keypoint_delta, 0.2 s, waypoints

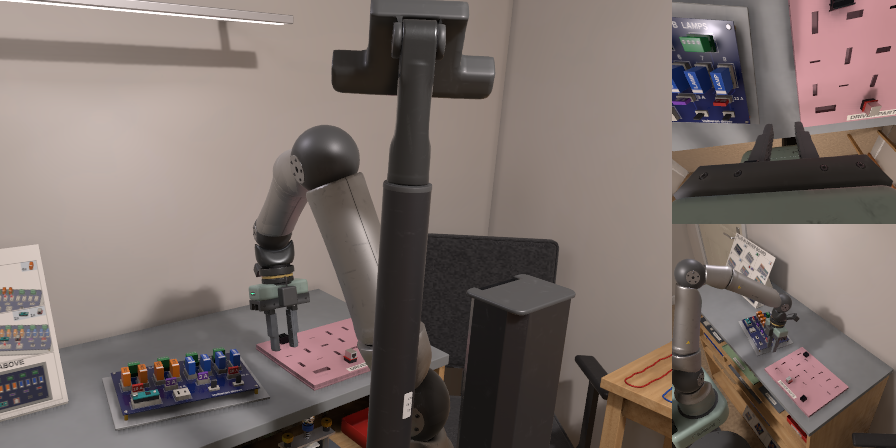R -78 540 1133, 15 96 -23, 83 1 56, 30. Base. Camera 625, 1 25 97, 100 -4 0

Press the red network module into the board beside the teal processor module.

R553500530503500501502500503 B500500500
